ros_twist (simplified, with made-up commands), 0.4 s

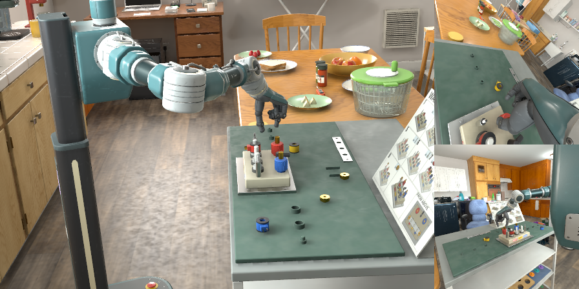R 470 -231 934, 0 3 -100, 94 33 1, 26, tips 15 18 124, 15 76 126, 7 44 74, -10 40 65, -21 39 58. Base. Camera -216 -1800 1548, 29 88 -36, 94 -33 -5

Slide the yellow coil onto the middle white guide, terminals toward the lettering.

twist: {linear: {x: 0.140, y: 0.066, z: -0.020}, angular: {x: -0.04, y: 0.01, z: -0.70}}
gripper: {position: 0.026}
thumb: {thumb_x: 0.000, thumb_y: 0.000, thumb_z: 0.000}
index: {index_x: 0.000, index_y: 0.000, index_z: 0.000}
middle: {middle_x: 0.000, middle_y: 0.000, middle_z: 0.000}
ring: {ring_x: 0.000, ring_y: 0.000, ring_z: 0.000}
little: {little_x: 0.000, little_y: 0.000, little_z: 0.000}
cmd_vel: {linear: {x: 0.000, y: 0.000}, angular: {z: 0.000}}
